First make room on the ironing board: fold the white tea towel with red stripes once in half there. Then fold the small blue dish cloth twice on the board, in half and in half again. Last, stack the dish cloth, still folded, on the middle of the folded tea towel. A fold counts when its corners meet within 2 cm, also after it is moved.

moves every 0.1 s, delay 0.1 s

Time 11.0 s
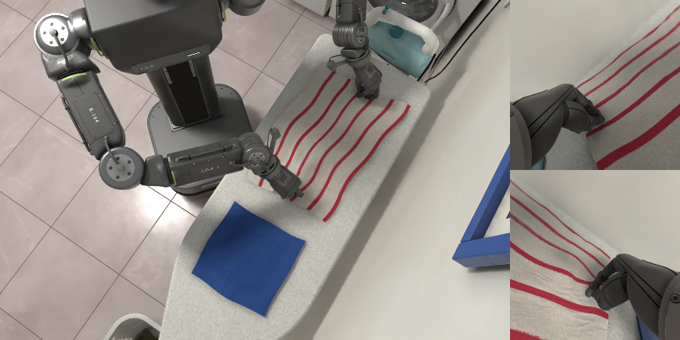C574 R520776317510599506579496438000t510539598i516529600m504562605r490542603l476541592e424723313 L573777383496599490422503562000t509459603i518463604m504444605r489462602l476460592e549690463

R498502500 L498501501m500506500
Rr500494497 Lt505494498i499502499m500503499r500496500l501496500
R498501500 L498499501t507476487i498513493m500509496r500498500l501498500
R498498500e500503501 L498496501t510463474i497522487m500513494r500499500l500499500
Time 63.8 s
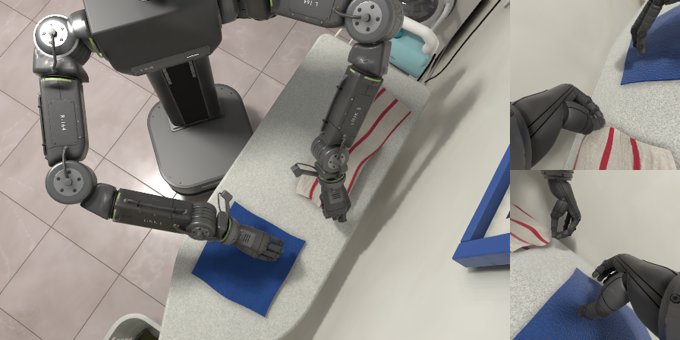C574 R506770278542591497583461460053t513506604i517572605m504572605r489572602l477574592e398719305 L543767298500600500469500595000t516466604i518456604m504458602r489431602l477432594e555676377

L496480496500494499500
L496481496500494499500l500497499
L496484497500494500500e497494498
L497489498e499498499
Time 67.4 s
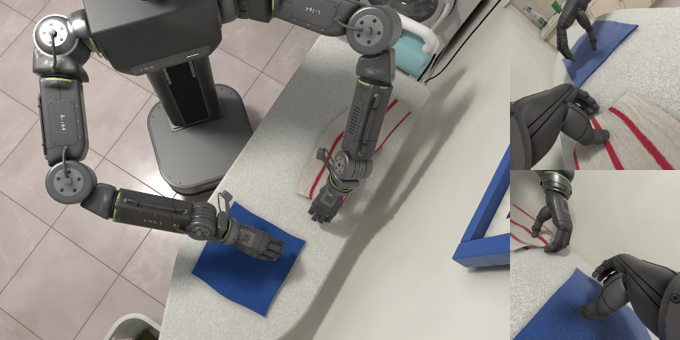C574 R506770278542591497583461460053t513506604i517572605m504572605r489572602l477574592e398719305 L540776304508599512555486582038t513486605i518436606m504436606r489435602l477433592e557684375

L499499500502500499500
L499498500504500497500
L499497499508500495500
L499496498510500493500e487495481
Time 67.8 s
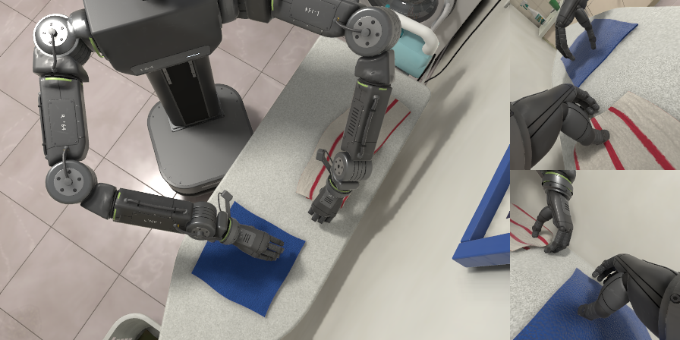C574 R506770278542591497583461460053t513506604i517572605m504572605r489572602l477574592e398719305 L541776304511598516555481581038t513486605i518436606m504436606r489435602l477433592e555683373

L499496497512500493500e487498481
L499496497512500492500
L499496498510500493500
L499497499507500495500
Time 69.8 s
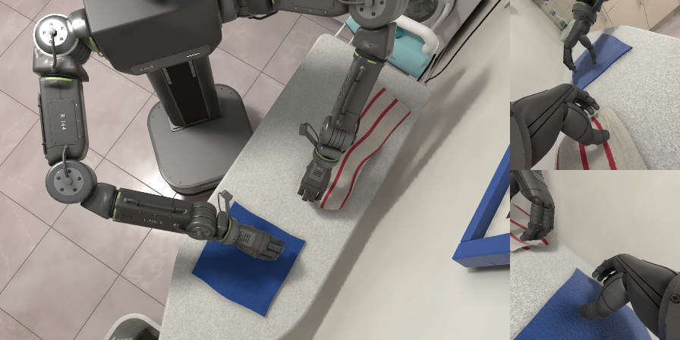C574 R506770278542591497583461460053t513506604i517572605m504572605r489572602l477574592e398719305 L531772317500600500541500591038t513486605i518436606m504436606r489435602l477433592e555671382

L496512504499499501500
L498511502
L499510501
L499509501e502509496
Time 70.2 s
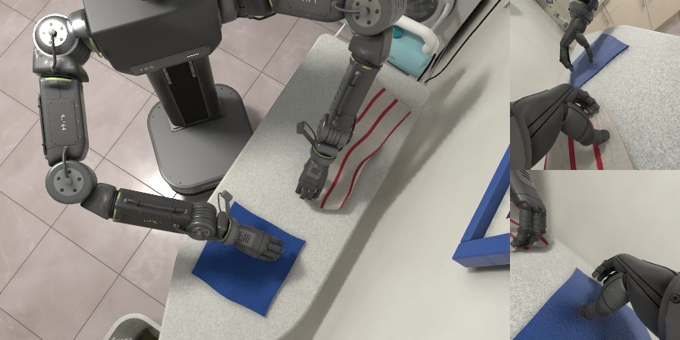C574 R506770278542591497583461460053t513506604i517572605m504572605r489572602l477574592e398719305 L531776317499600499540501591038t513486605i518435606m504436606r489435602l477433592e554672379

hold
hold
L499502501
Lm500499500
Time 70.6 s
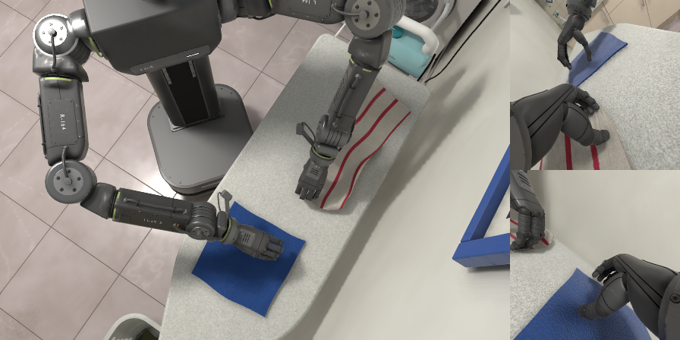C574 R506770278542591497583460460053t513506604i517572605m504572605r489572602l477574592e398719305 L530777317499600499541501591038t513486605i518436606m504436605r489435602l477433592e555673379

hold
Lt501493500i500506500m500506500
Lt502480499i501509501m499511501
Lt503473497i500517497m500515496
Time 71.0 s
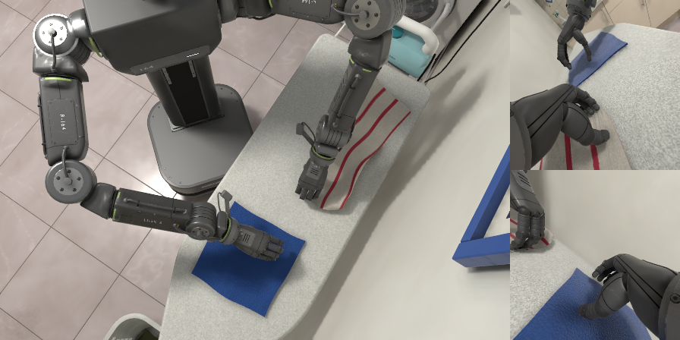C574 R506770278542591497583460460053t513506604i517572605m504572605r489572602l477574592e398719305 L530777318500600499541501591031t513483605i518440606m503439606r489435602l477433592e554673379

Li500518495m501516494
Li499518494m501516493
Li499516494m501513495
Li499512495m500508497
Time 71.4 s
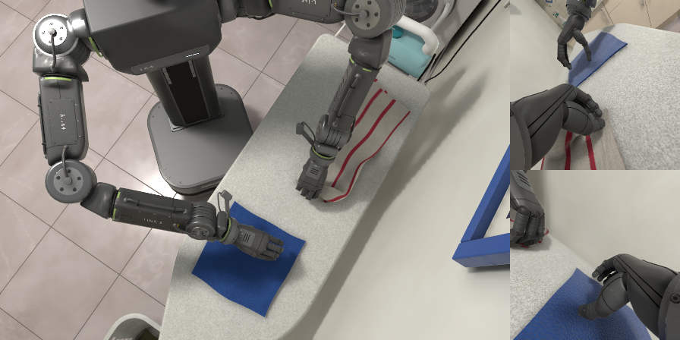C574 R506770278542591497583461460053t513506604i517572605m504572605r489572602l477574592e398719305 L530777317499600499541501591000t514467604i518453603m504459599r489435602l477433592e555673379

hold
Li498510496
hold
hold
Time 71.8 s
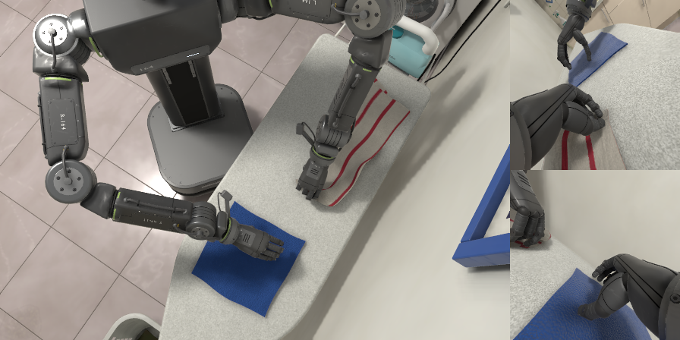C574 R506770278542591497583460460053t513506604i517572605m504572605r489572602l477574592e398719305 L530777318499600499541501591000t514467604i518454603m504463598r489435602l477433592e555673379

hold
hold
hold
L500495500
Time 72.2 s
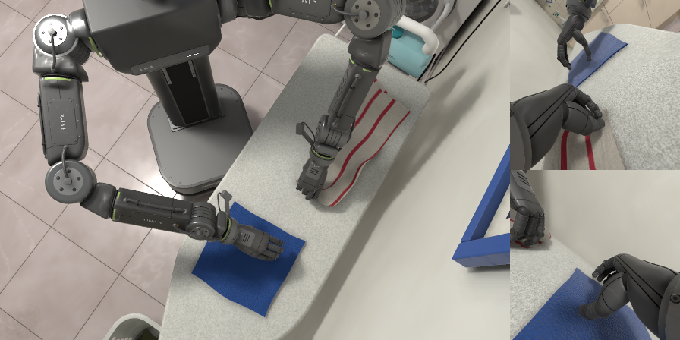C574 R506770278542591497583460460053t513506604i517572605m504572605r489572602l477574592e398719305 L530777318499600499541501591000t514467604i517454603m504463598r489435602l477433592e555673379

L500488500
L499481500
L498476501
L498476502
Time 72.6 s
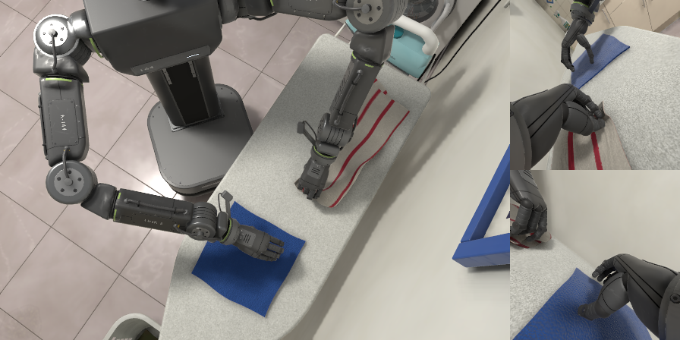C574 R506770278542591497583461460053t513506604i517572605m504572605r489572602l477574592e398719305 L531772317499600499540501591000t514468605i517455603m504463597r489435602l477433592e555670382

L498478501
L498486501
hold
hold
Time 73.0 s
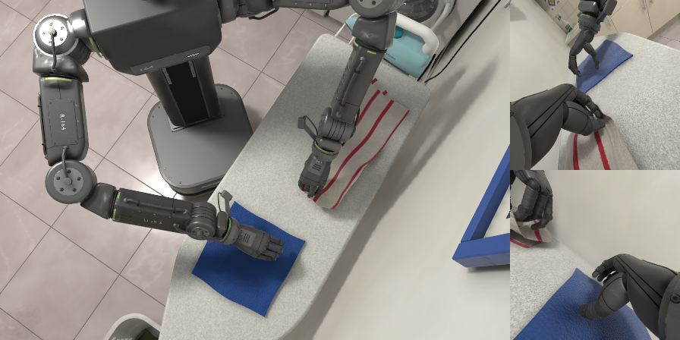C574 R506770278542591497583461460053t513506604i517572605m504572605r489572602l477574592e398719305 L530767318499600499541501591000t514468605i517455603m504463597r489435602l477433592e555668386

hold
hold
L499499501
hold
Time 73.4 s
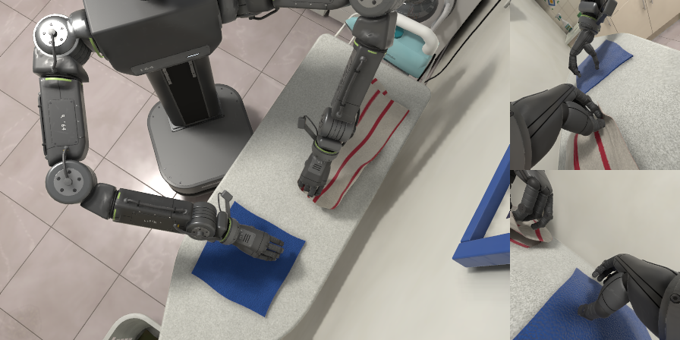C574 R506770278542591497583461460053t513506604i517572605m504572605r489572602l477574592e398719305 L530767318499600499541501591000t514468605i517455603m504463597r489435602l477433592e556668386

hold
L501493499
L503487497
L505481495
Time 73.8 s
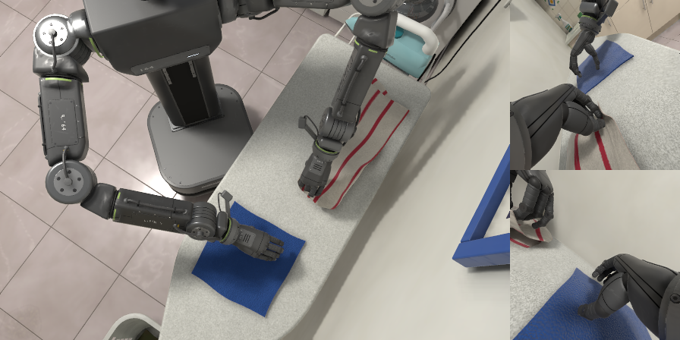C574 R506770278542591497583461460053t513506604i517572605m504572605r489572602l477574592e398719305 L531765317499600499540501591000t514468605i517455603m504463597r489435602l477433592e557668388

L506478494
L507476493
L507475493e504502511
L507475493501500499500e502501508
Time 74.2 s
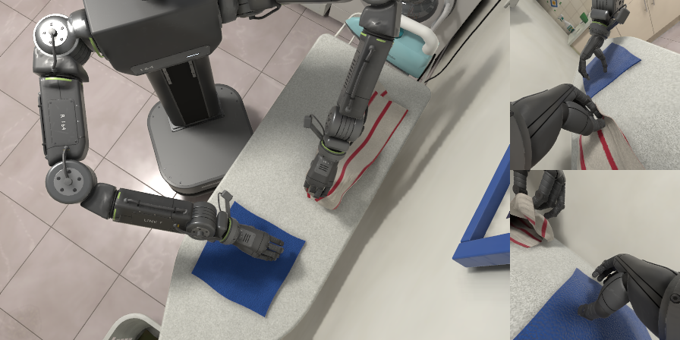C574 R506770278542591497583461460053t513506604i517572605m504572605r489572602l477574592e398719305 L534757314499600499541501591000t514468605i517455603m504463597r489435602l477433592e559670394

L507475493e501499506
L506478494
L505481495
L503488497
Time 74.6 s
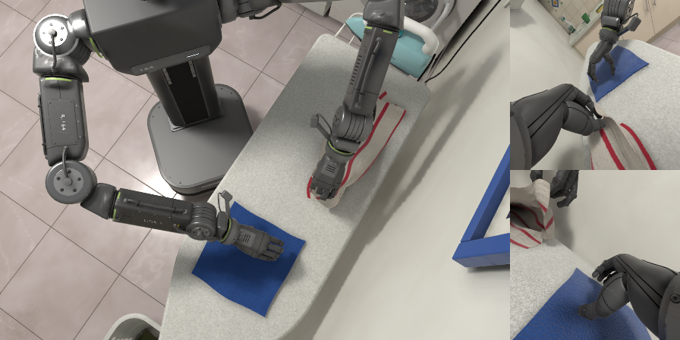C574 R506770278542591497583461460053t513506604i517572605m504572605r489572602l477574592e398719305 L536750312500600500541500591000t514468605i517455603m504463597r489435602l477433592e559669396

L501493499
hold
hold
hold
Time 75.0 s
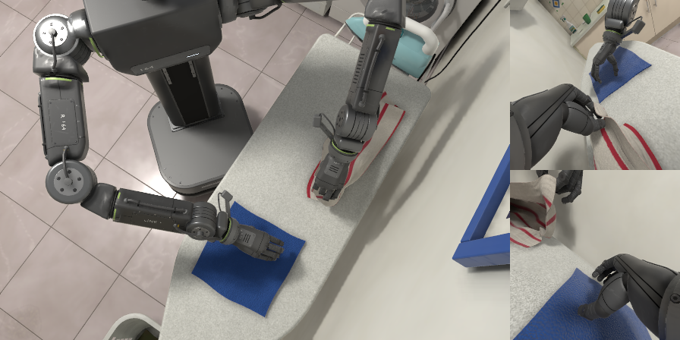C574 R506770278542591497583461460053t513506604i517572605m504572605r489572602l477574592e398719305 L537748311500600500541500591000t514468605i517455603m504463597r489435602l477433592e560669397

hold
hold
L503495498
L507491495499500500500
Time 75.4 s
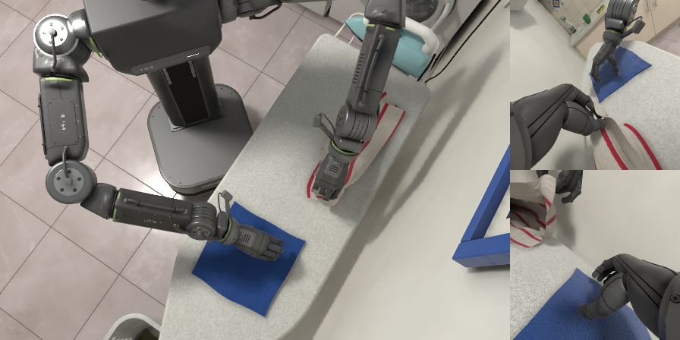C574 R506770278542591497583461460053t513506604i517572605m504572605r489572602l477574592e398719305 L537748311500600500541500591000t514468605i517455603m504463597r489435602l477433592e560669397

L512486492498500501500
L514484491497500501500
L516483490497500501500
L517482490
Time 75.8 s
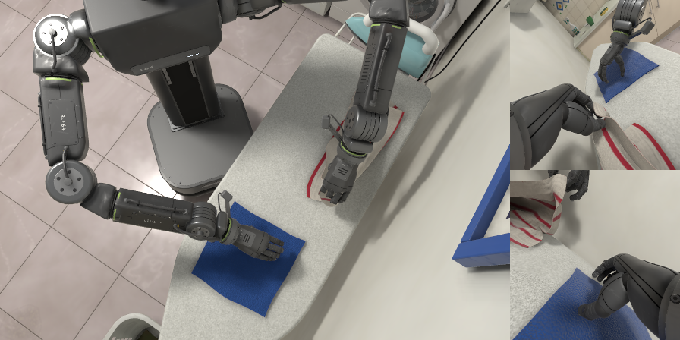C574 R506770278542591497583461460053t513506604i517572605m504572605r489572602l477574592e398719305 L542743308499600498541503591000t514468605i517455603m504463597r489435602l477433592e561672398

L517482490498500501500
L516482490497500501500
L514484491
L512486492498500500500
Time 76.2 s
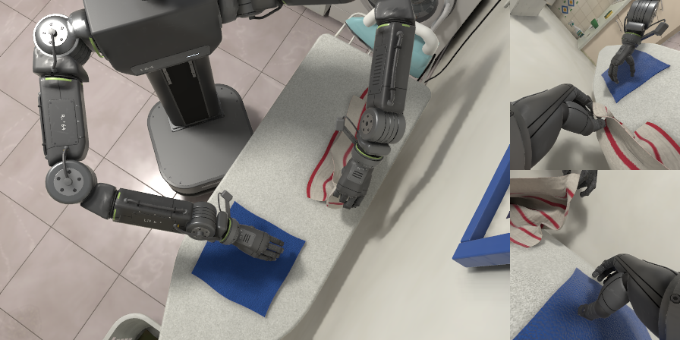C574 R506770278542591497583461460053t513506604i517572605m504572605r489572602l477574592e398719305 L548738304497600495541505591000t514468605i517455603m504463597r489435602l477433592e562674398

L507490495
L503495498499500500500
hold
hold
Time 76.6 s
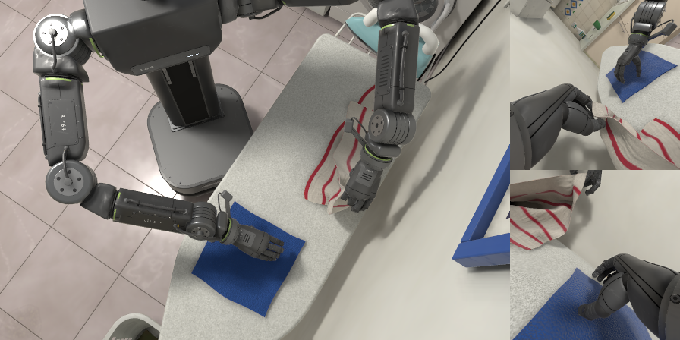C574 R506770278542591497583461460053t513506604i517572605m504572605r489572602l477574592e398719305 L551735302497600494541507591000t514468605i517455603m504463597r489435602l477433592e562675397

hold
hold
hold
hold
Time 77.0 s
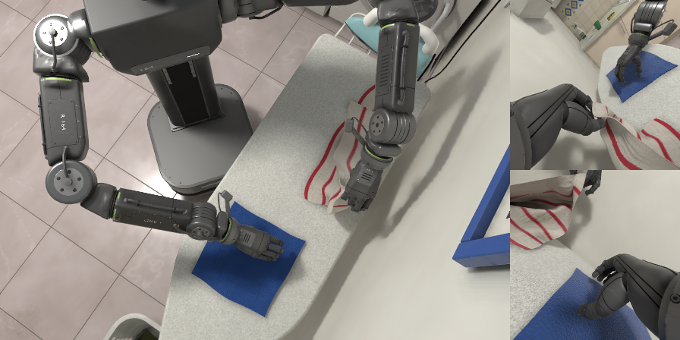C574 R506770278542591497583461460053t513506604i517572605m504572605r489572602l477574592e398719305 L551735302497600494541507591000t514468605i517455603m504463597r489435602l477433592e562675398

R503499506501503500500
R509499511501506500500
R518499519503512501500
R525498524504516502500e524530514
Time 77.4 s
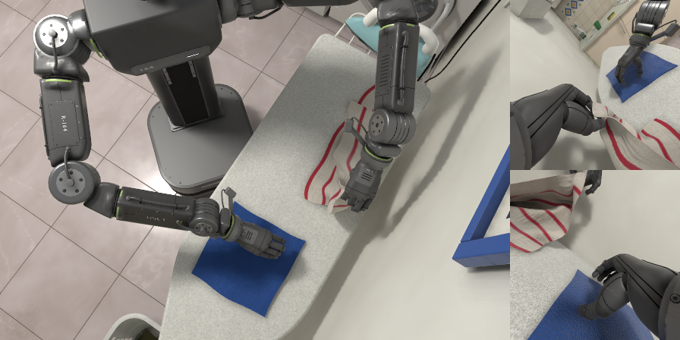C574 R508770280541591496581461456053t513506604i517572605m504572605r489572602l477574592e399722306 L551735302497600494541507591000t514468605i517455603m504463597r489435602l477433592e562675398

R530497528504520502500e534527517
R533496530504522502500e542521519
R534496532504523502500
R534496532505523502500
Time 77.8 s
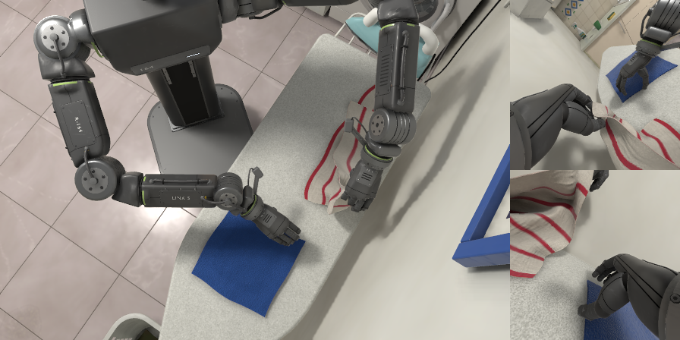C574 R521770291537593491567467434053t513506604i517572605m504572605r489572602l477574592e413733313 L551735302497600494541507591000t514468605i517455603m504463597r489435602l477433592e562675397

R533497532505522502500e553499524
R531499530504520502500e551492524
R525503524503515502500e542493522
R519508519502510501500e531499521
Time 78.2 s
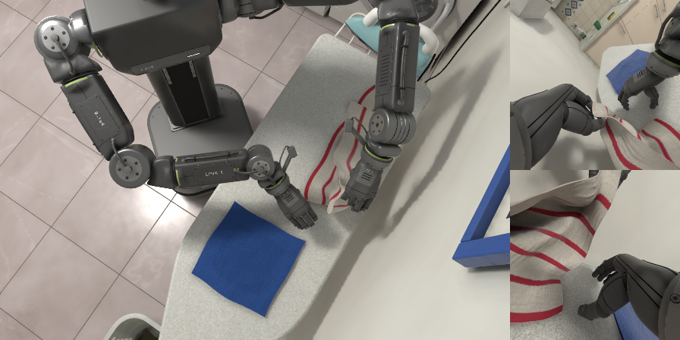C574 R532770300532594488550473418053t513506604i517572605m504572605r489572602l477574592e430732320 L551735302497600494541507591000t514468605i517455603m504463597r489435602l477433592e562675397

R512511513
R507511509500502500500
R503510506
R502508504
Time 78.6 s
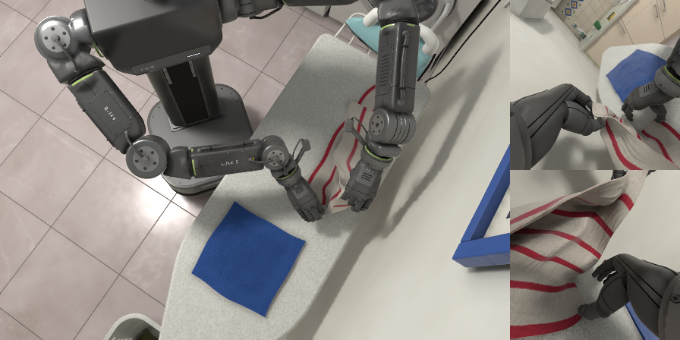C574 R536774303531594488546474415053t513506604i517572605m504572605r489572602l477574592e435734325 L551735302497600494541507591000t514468605i517455603m504463597r489435602l477433592e562675397

R501505503
hold
hold
hold
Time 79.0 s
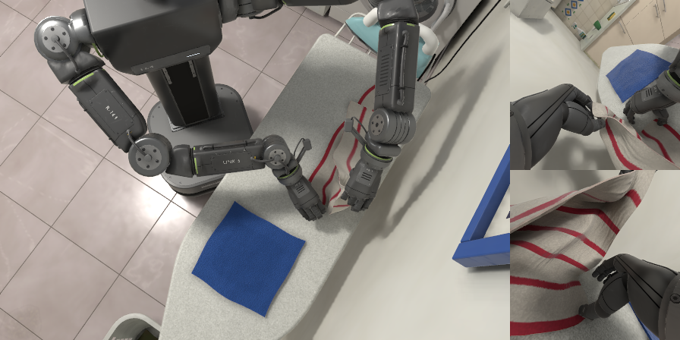C574 R537775304531594488546474415052t512507604i517572605m504572605r489572602l477574592e436734325 L551735302497600494541507591000t514468605i517455603m504463597r489435602l477433592e562675397

R495501502
R491501504
R487501506
R485500506
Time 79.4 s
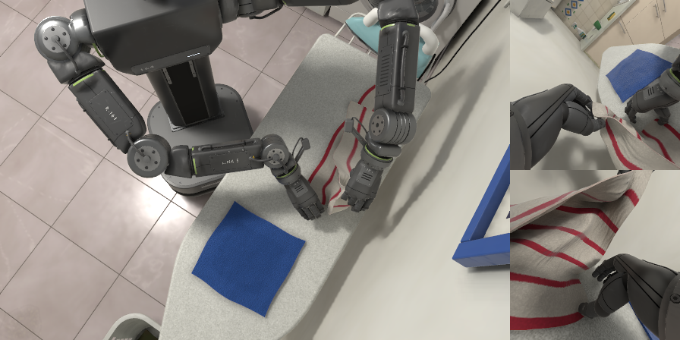C574 R535775305531594487546473415050t513510604i517572605m504572605r489572602l477574592e434735324 L551735302497600494541507591000t514468605i517455603m504463597r489435602l477433592e562675397

R484500506
R485500506
R485500506
R485500507
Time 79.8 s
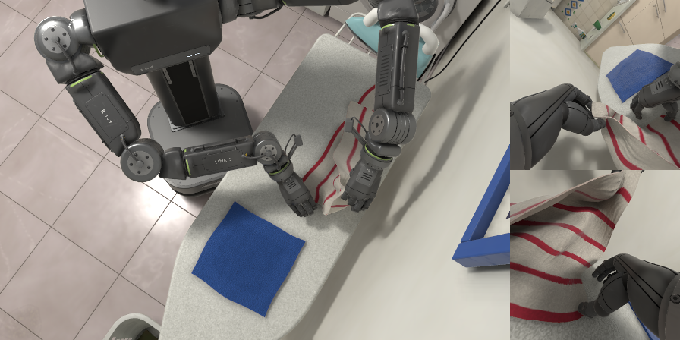C574 R531775307531594487546473415050t514509605i517572605m504572605r489572602l477574592e431736323 L551735302497600494541507591000t514468605i517455603m504463597r489435602l477433592e562675397

R486500506
R488500506
R492500504
R495500502
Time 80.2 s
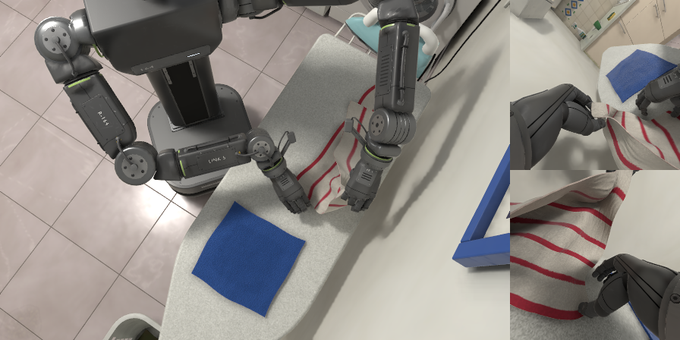C574 R526775309531594487546473415050t514509605i517572605m504572605r489572602l477574592e426738321 L551735302497600494541507591000t514468605i517455603m504463597r489435602l477433592e562675397

hold
hold
hold
hold
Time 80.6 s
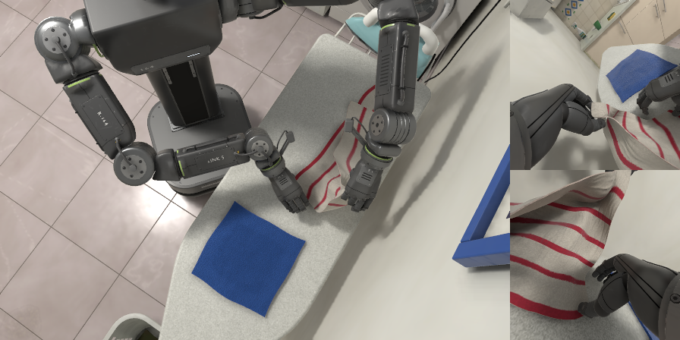C574 R526775309531594488546474415050t514509605i517572605m504572605r489572602l477574592e426738321 L551735302497600494541507591000t514468605i517455603m504463597r489435602l477433592e562675397

hold
hold
R496493499
R493486495500499500500e495490491 L498499501
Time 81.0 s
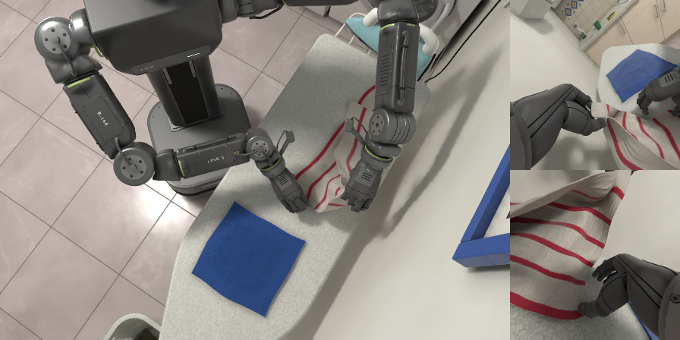C574 R526775309531594488546474415050t514509605i517572605m504572605r489572602l477574592e426738321 L551735302497600494541507591000t514468605i517455603m504463597r489435602l477433592e562675397

R485482488499495499500 L495501502
R476483479497489499500 L492503504
R468489473496484499500 L488505506
R464495469496480499500 L486506507501500499500
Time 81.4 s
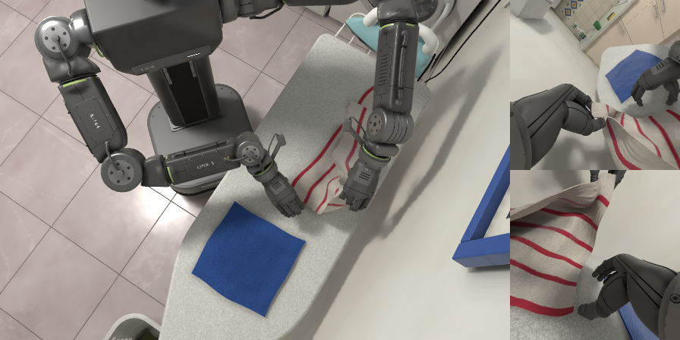C574 R519770303533594488554471421053t513507605i517572605m504572605r489572602l477574592e416734314 L549736303497600494541507591000t514468605i517455603m504463597r489435602l477433592e562675398

R462499468496478498500e446486478 L485508509
R461500467496477498500e447482481 L485508509
R461500467495477498500e451476483 L485508509
R462501468495478498500 L484509509501500500500
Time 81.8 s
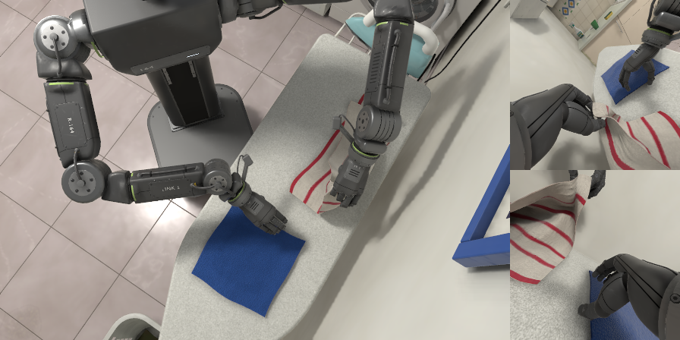C574 R506770292537593493573467440053t513507605i517572605m504572605r489572602l477574592e397729308 L544739306498600495540506591000t514468605i517455603m504463597r489435602l477433592e562673399

R468500472496481498500 L481515511
R475499478498486499500 L478521512e496492495
R485499487499492499500 L477525513501500500500
L478526513
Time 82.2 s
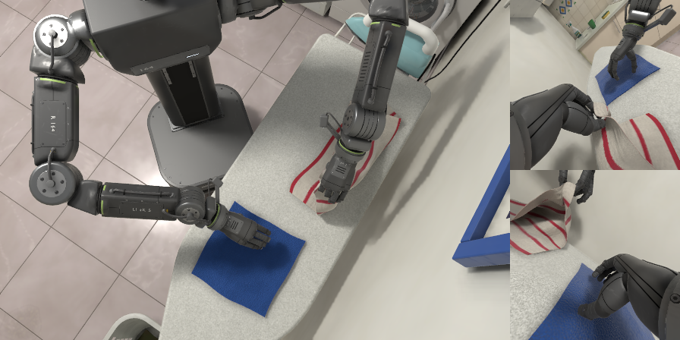C574 R497770284539592496582463456053t513507605i517572605m504572605r489572602l477574592e388720305 L538746310498600496541505591000t514468605i517455603m504463597r489435602l477433592e561671398

R497500500500499500500 L479526513501500499500
L480526512
R499499501 L483526511501500499500
L485525509
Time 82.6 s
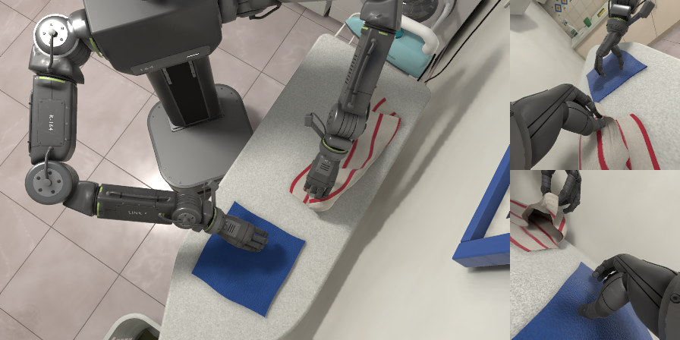C574 R496770284539592497583463457053t513507605i517572605m504572605r489572602l477574592e388719305 L531755314499600497540504591000t514468605i517455603m504463597r489435602l477433592e558667393

L489524507501500500500
L491523506
L493522505501500500500
L493519505
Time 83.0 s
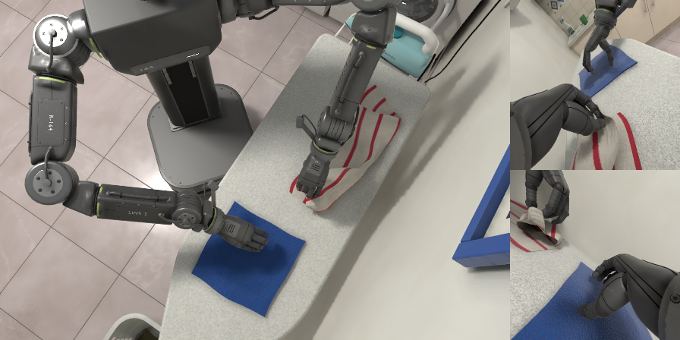C574 R496770284539592497583464457053t513507605i517572605m504572605r489572602l477574592e388719305 L528764316499600498540503591000t514468605i517455603m504463597r489435602l477433592e554665385

L495513504501500499500
hold
hold
hold
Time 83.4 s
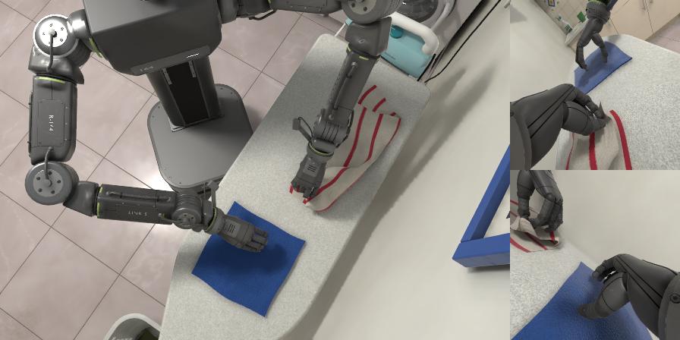C574 R496770284539592497583464457053t513507605i517572605m504572605r489572602l477574592e388719305 L527767317500600499540501591000t514468605i517455603m504463597r489435602l477433592e551665381

hold
L493501504
L486504508e490494488
L480507512e488494485
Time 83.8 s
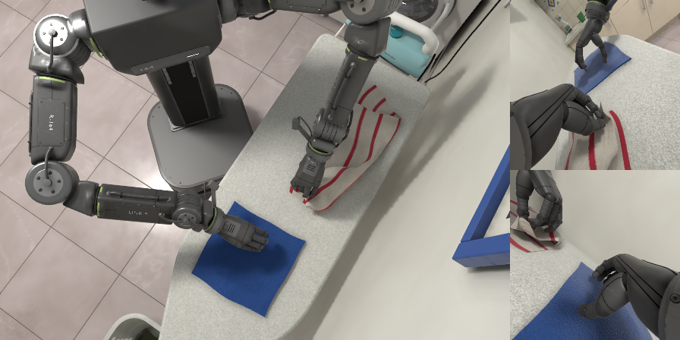C574 R496770284539592497583464457053t513507605i517572605m504572605r489572602l477574592e388719305 L526768318499600498541502591000t514468605i517455603m504463597r489435602l477433592e549663379

L479509514e493500488
L482512513e497505489
L485515511e501510490
L489516509e503513491
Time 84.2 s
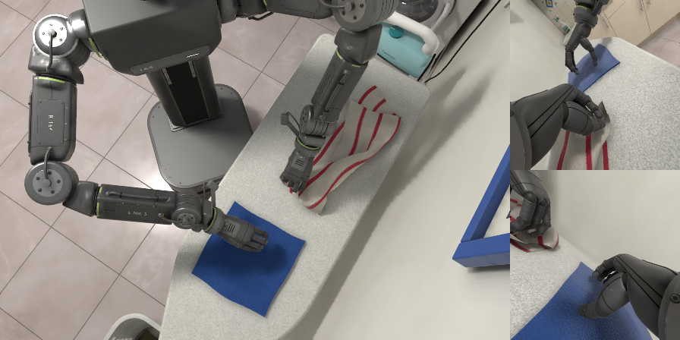C574 R496770284539592497583463457053t513507605i517572605m504572605r489572602l477574592e388719305 L520772322500600498540501591000t514468605i517455603m504463597r489435602l477433592e547664375

L492515506
L495510504
hold
hold
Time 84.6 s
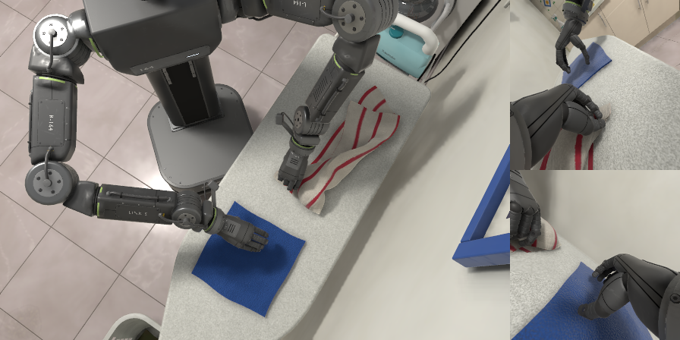C574 R496770284539592497583464457053t513507605i517572605m504572605r489572602l477574592e388719305 L518776324500600499540501591000t514468605i517455603m504463597r489435602l477433592e548666373

hold
hold
hold
Lt498506500i501492503m500485508r500511500l500511500
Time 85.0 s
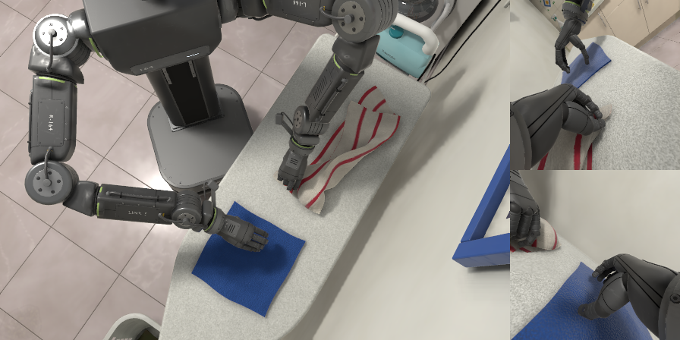C574 R496770284539592497583464457053t513507605i517572605m504572605r489572602l477574592e388719305 L518776324500600499540501591000t514468605i517455603m504463597r489435602l477433592e548666373

Lt498513500i501484503m500480508r500507500l500507500
Lt498522499i501476502m500474506r500499500l500499500
Lt499517499i500486500m500481501r500493500l500493500
Lt500507500i500495500m500492500r500495500
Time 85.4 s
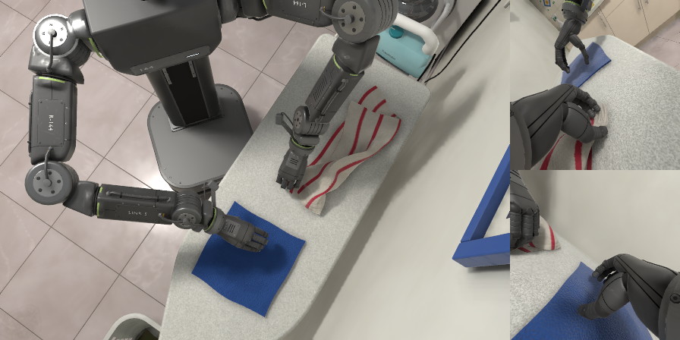C574 R496770284539592497583464457053t513507605i517572605m504572605r489572602l477574592e388719305 L518776324500600499540501591038t512486604i518435606m504437605r489437602l476436592e548667373

Lt500500501i500501500m500499500
hold
hold
hold
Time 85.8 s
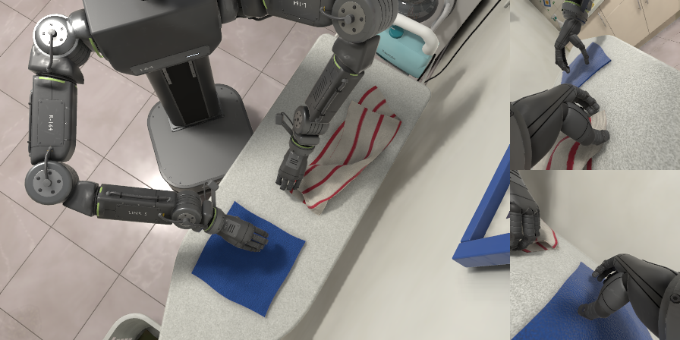C574 R496770284539592497583464457053t513507605i517572605m504572605r489572602l477574592e388719305 L518776324500600499540501591038t512486605i518435606m504435605r489436602l476434592e548667373

hold
hold
hold
L499498501
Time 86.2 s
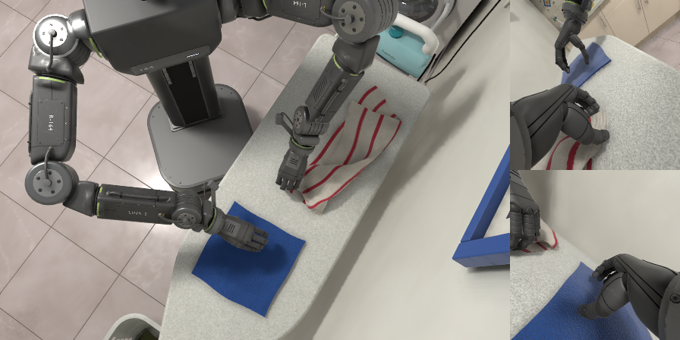C574 R496770284539592497583464457053t513507605i517572605m504572605r489572602l477574592e388719305 L518776324500600499540501591038t512486605i518435606m504435605r489436602l476434592e548667373

L500494501
L500489502
L500484503
L501481503
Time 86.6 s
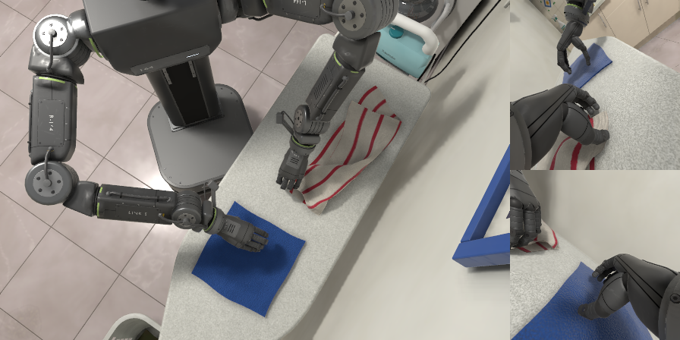C574 R496770284539592497583464457053t513507605i517572605m504572605r489572602l477574592e388719305 L518773324500600499540502591038t512486605i518435606m504435605r489436602l476434592e547664375

L501480503
L501481503
L500482503
L500484502
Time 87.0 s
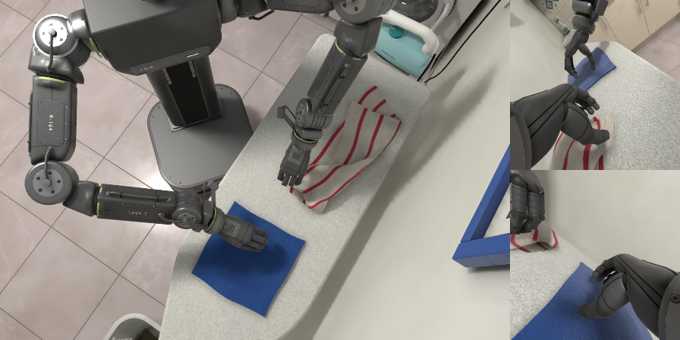C574 R496770284539592497583463457053t513507605i517572605m504572605r489572602l477574592e388719305 L519767325500600499540502591038t512486605i518435606m504435605r489436602l476434592e547659380

hold
hold
L500498501
L500499501
